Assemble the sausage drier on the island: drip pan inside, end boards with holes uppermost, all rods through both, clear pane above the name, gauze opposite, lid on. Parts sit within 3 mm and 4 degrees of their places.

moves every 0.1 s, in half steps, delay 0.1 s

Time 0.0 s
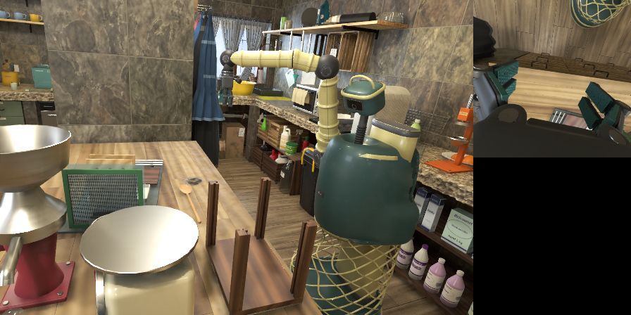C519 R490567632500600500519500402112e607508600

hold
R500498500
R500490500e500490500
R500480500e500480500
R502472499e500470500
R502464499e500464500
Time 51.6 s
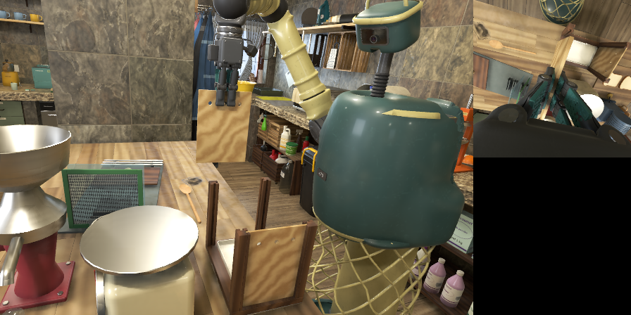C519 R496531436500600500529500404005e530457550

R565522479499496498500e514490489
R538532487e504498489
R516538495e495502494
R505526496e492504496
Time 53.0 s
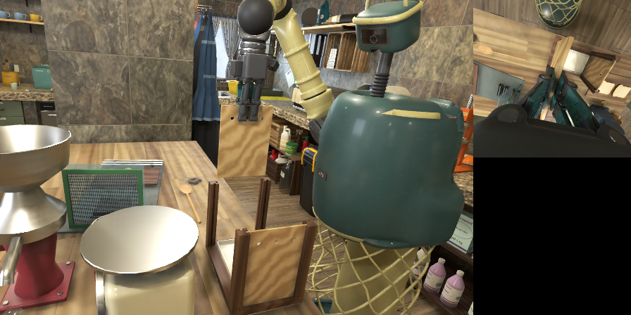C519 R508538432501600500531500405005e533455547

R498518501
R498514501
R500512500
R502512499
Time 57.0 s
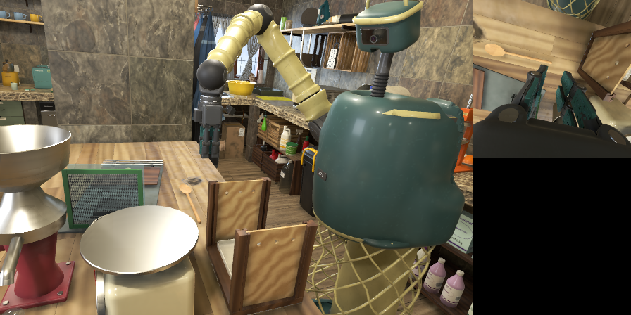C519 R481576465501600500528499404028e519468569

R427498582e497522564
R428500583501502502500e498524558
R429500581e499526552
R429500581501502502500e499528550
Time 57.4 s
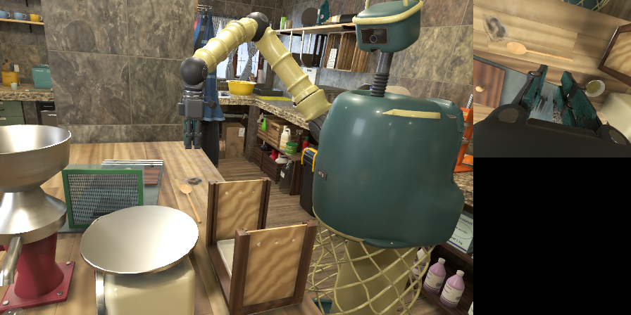C519 R465576484501600499526499403028e519474583

R427500582501504502500e498528548
R428500583e497526544
R427498582503502500500e497526538
R427498582503504500500e498528535
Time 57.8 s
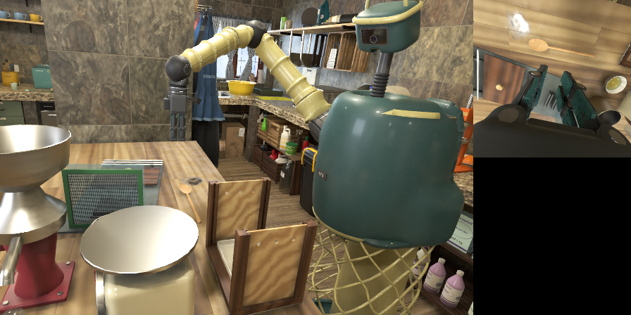C519 R450576503501600499524499403028e518481595

R427500582e496526534
R427500582501502502500e495524529
R427500582e494526525
R429498581501502502500e492526522
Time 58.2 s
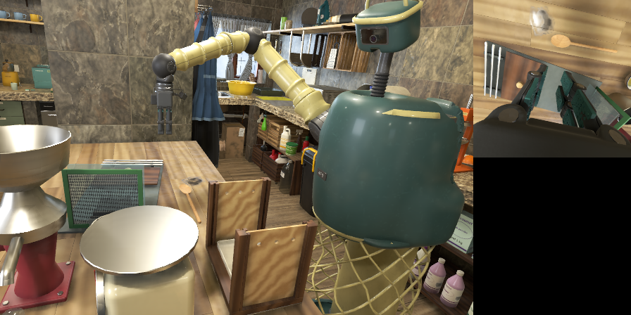C519 R434576521501600500522500402028e517487603

R427498582501504502500e489526519
R427498582e487526513
R428500583501502502500e486526508
R427498582501502502500e484526505
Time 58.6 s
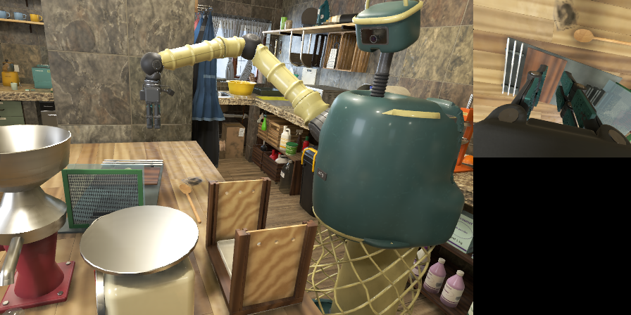C519 R418576540502600500520499402028e515494607

R429500581501504502500e478526502
R429502581e476528499
R430512579501502502500e472532494
R431526576e470536491
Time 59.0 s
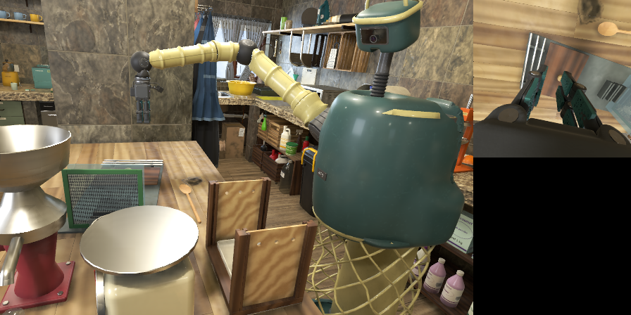C519 R403576559502600499518499402028e511500608

R437546569503502503500e465542492
R447568558
R458582544501502502500
R471592528
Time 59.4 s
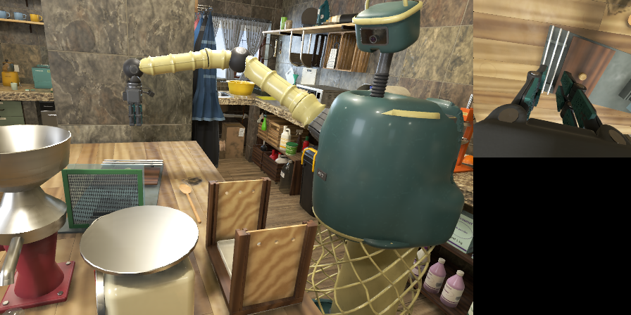C519 R390586575502600500517499401028e504509607

R484586515e480540501
R494566505e488530504
R499540498e493518503
R500516497
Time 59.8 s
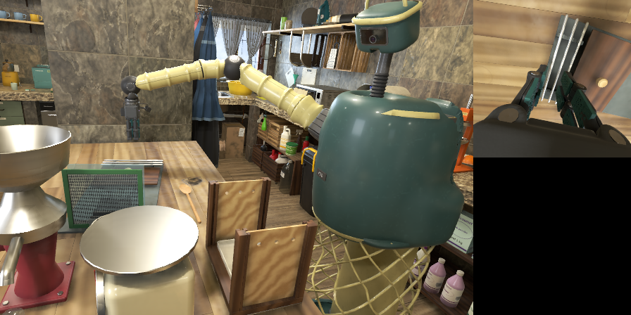C519 R385605579502600500516499401028e499518607

hold
hold
hold
hold
hold
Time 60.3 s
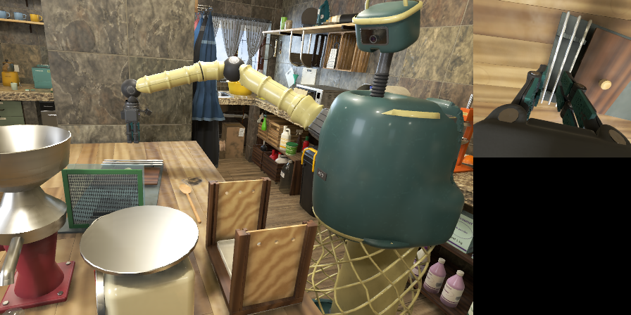C519 R385607579501600500516500401028e498519607

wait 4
R500528497500500500488
R499558498
R497576500
R499578498e487534500
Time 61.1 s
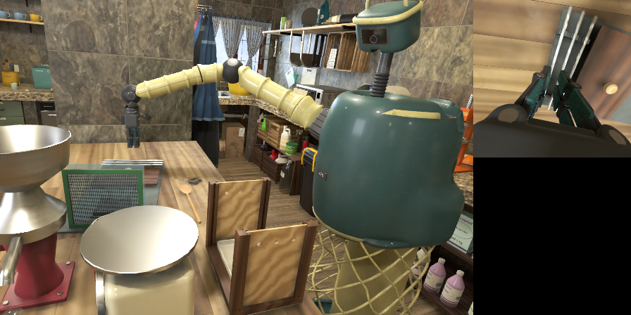C519 R385615579501600500516500401016e497521606

R500572497500500503500e486534501
R502564499e491528502
R502550499e489524499
R502534499
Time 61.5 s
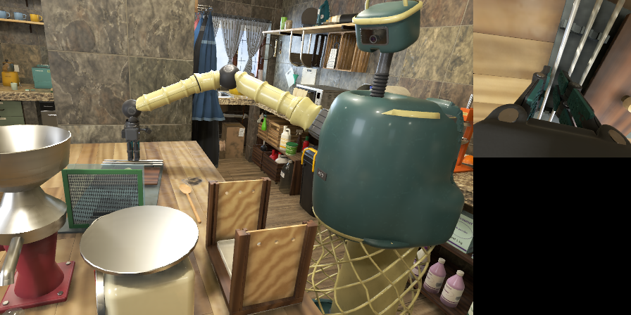C519 R385631579501600500516500401016e494528606

R502518499
hold
hold
hold
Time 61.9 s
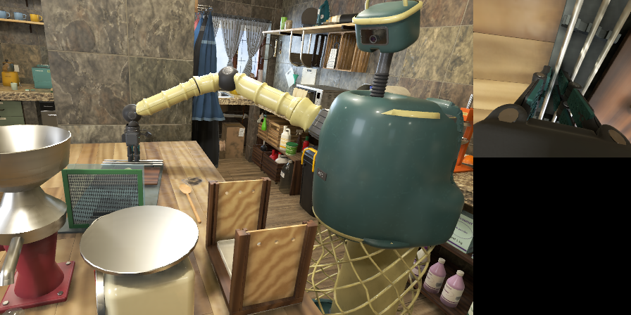C519 R385635579500600500516500401016e493531606

R500498497500500500484
hold
hold
R502498499
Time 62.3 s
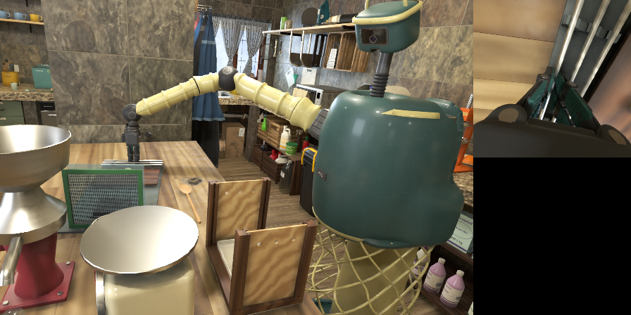C519 R385635579500600500516500401007e493531606

hold
hold
R502460499
R502422499
R503398497e518460506
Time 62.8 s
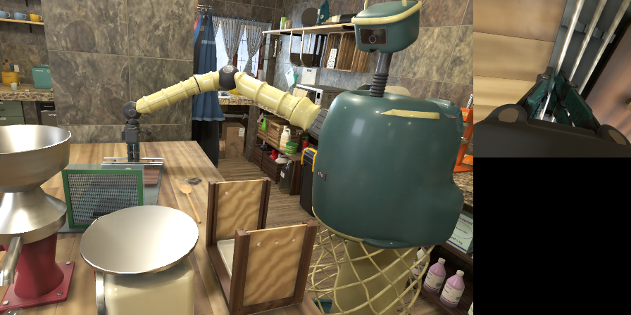C519 R384629579500600500516500401007e494529606

R503394495e518460503
R505392491502498499500e518458501
R510394487502496499500
R518394478502494499500
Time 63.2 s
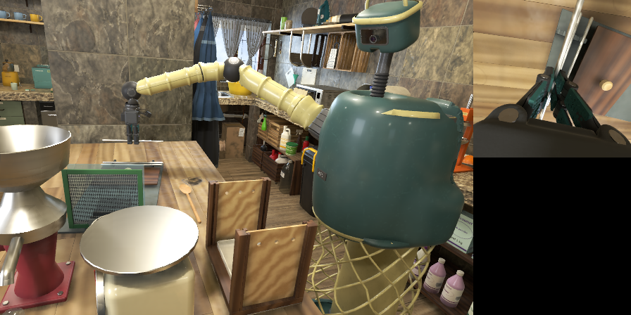C519 R385606578500600500517500401007e498520607

R525398467502492499500
R532406456502488499500e520456496
R537414447500484497500e522460498
R545428438500482497500e522460495
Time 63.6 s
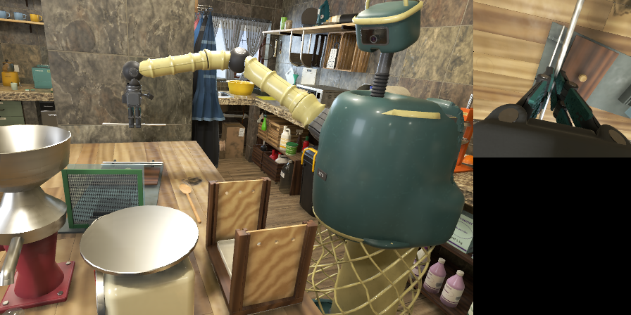C519 R391585570500600501525501403007e504509607

R552438427503480497500e522460492
R557450421503478497500
R560462415503476497500
R563478413500476497500e514472492
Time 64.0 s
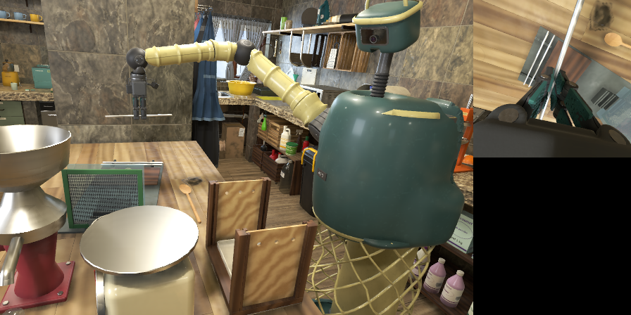C519 R402572555501600503540502408007e509500605

R562486411500474497500e510480490
R562494411502474496500e506480485
R564498410503474497500e502480480
R565500409502474499500e501480479
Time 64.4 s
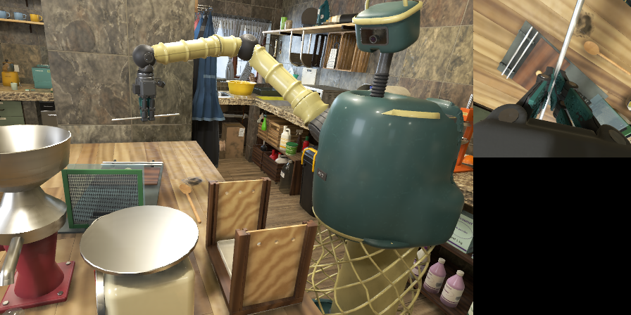C519 R416569535502600505556503418007e512494603

R565500412500476497500e501482476
R565498412500476497500e497482471
R564500410502474496500e495482468
R564502410503474497500e494482464
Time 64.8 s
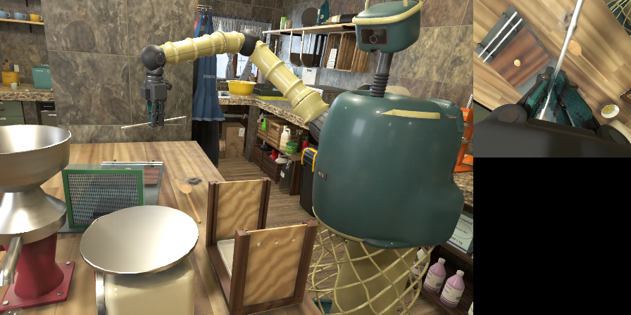C519 R430569516502600507571503430007e512489597

R564502410502474499500e494482461
R564500410500474497500e495482458
R563498413500476497500e492484455
R563500413500476497500e492484452
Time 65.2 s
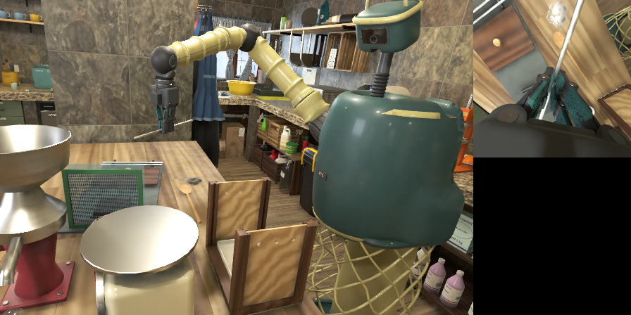C519 R443569496502600509584504445007e511485588

R563500413502474499500e491484448
R563500413502474499500e490486444
R562498411502476499500e491488441
R562500411502476496500e491488438
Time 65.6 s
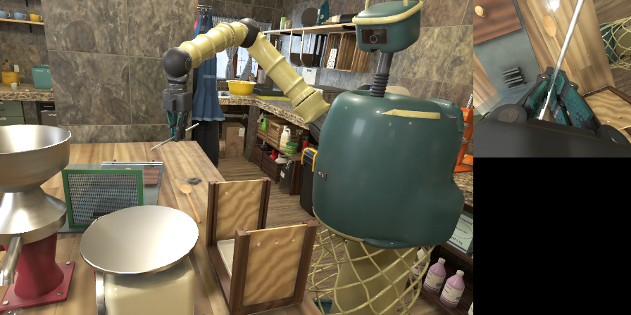C519 R457569477500599511593504463007e509481577

R563500413502476496500e493488437
R563500413502474499500e494490435
R563500413502474499500e494492433
R563500413500476497500e495492430
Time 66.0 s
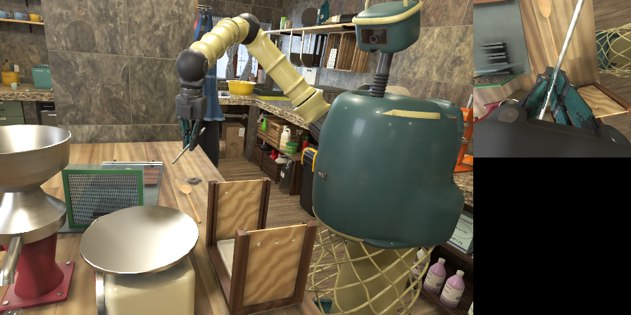C519 R471569457500599513598503481007e507478562

R563500413500476497500e496494428
R562500414502476499500e499496426
R562500414502474499500e500498423
R563500413502474499500e501500422
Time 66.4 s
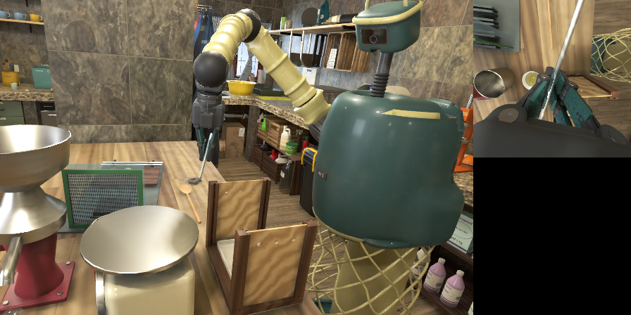C519 R485569438498599514600502500007e507476545

R563500413502476499500e504502419
R563500413500476497500e507504420
R560500415500476497500e508506421
R552508427502478499500e505510429
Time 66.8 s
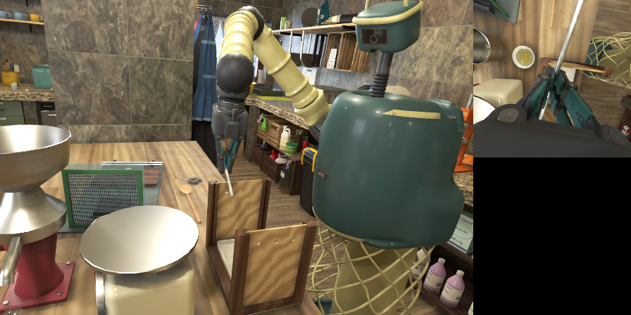C519 R498569418497599515598500520007e508476527

R540520445502484499500
R526532466499490498500
R512538483
R503524495500498500500
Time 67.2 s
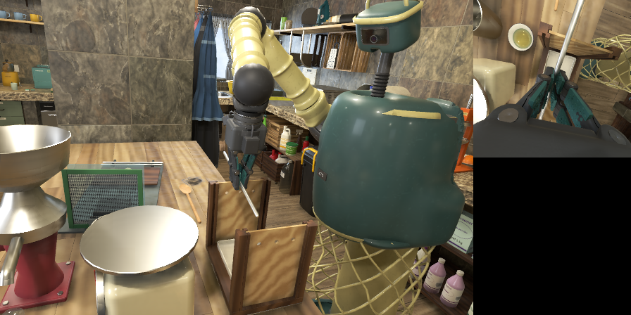C519 R506575407496599516595499530007e508479514

R500508500
hold
hold
hold
hold
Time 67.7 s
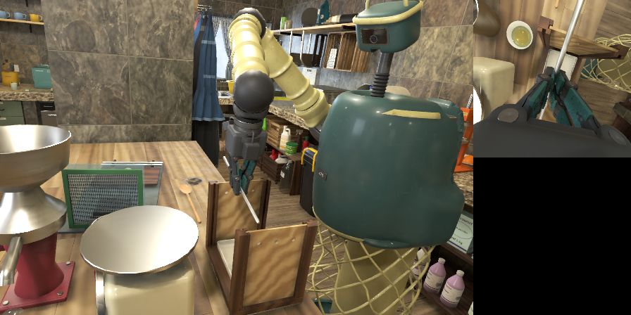C519 R506577407496599516595499531007e508480512

hold
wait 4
R500526500
R498550501e484520490
R497552500e482524491
